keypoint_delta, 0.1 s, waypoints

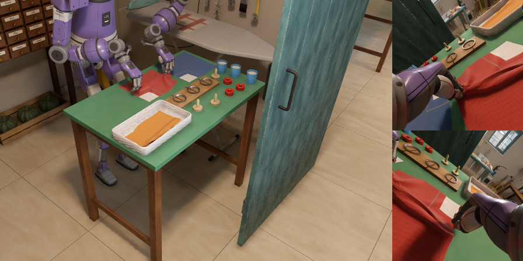R -253 1011 1646, 0 100 0, 79 0 -61, 0, tips 13 43 124, 23 51 126, 4 50 126, -13 50 122. L -115 1011 1815, 0 100 0, -79 0 62, 0, tips 15 -41 126, 22 -53 127, 8 -51 126, -13 -47 122. Base. Camera 1853, 3 61 79, 100 -5 0

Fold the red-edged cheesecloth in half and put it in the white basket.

R498500502498500502505500496t501496500i500504501m500505500r500506500 L502500498500500500500500500t506455474i496528486m497514492r500500500 B500500500
